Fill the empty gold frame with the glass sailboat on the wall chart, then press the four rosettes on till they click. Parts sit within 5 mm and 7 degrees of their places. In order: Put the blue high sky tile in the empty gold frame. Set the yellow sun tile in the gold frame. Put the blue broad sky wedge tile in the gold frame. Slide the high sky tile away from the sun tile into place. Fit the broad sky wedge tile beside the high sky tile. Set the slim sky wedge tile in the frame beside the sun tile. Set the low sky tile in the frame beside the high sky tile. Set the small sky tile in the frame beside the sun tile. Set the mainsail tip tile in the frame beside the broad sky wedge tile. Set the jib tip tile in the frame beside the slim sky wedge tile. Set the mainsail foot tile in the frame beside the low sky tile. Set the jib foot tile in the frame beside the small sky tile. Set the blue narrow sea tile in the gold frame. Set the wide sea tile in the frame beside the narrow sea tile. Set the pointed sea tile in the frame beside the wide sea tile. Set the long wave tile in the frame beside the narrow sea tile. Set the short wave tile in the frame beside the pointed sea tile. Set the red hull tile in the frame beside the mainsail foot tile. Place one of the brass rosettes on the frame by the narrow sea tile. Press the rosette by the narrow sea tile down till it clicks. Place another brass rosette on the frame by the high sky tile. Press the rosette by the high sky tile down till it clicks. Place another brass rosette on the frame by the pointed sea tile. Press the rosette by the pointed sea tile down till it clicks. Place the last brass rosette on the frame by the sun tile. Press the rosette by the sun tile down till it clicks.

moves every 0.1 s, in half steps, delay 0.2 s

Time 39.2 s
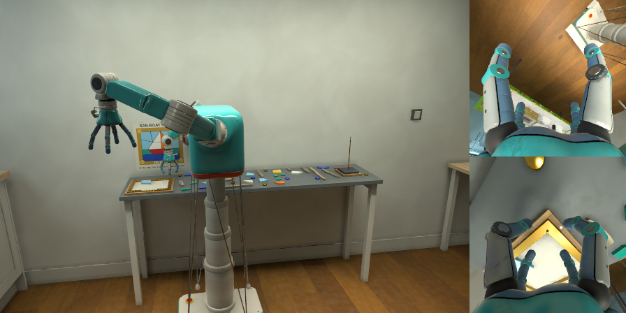C515 R389666786500600501517501401066t500460623i540500623m500540623r460500623e441564797 L394564532501600500486500599126t500573623i573500623m500427623r427500623e458536510

B445500497
B441500497
B438500497
B435500497
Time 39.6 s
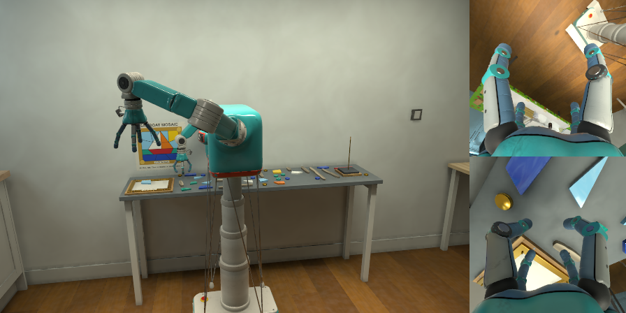C515 R409666789500600501516501401066t500460623i540500623m500540623r460500623e458564800 L414564535501600500486500599126t500573623i573500623m500427623r427500623e474536512

B433500497
B429500497
B427500497
B426500498
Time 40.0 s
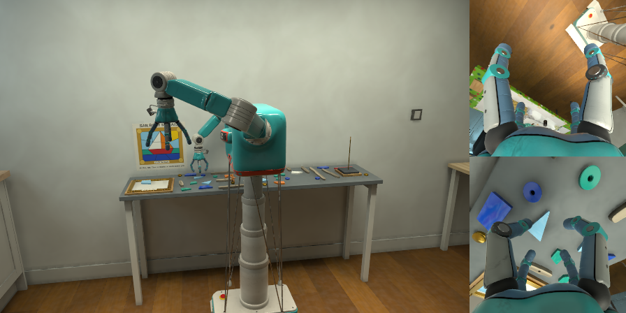C515 R438666793500600501516501401066t500460623i540500623m500540623r460500623e486564803 L441564539501600500487500599126t500573623i573500623m500427623r427500623e501536516

B426500497
B425501497
B424501497
B425500498
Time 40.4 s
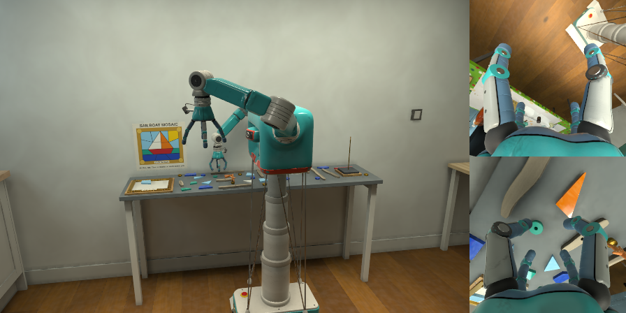C515 R474666798500600501515501401066t500460623i540500623m500540623r460500623e527564809 L476564544501600500488500599126t500573623i573500623m500427623r427500623e539536521

B427500499
B428500498
R497498500498500499500 B430500497
B432500497
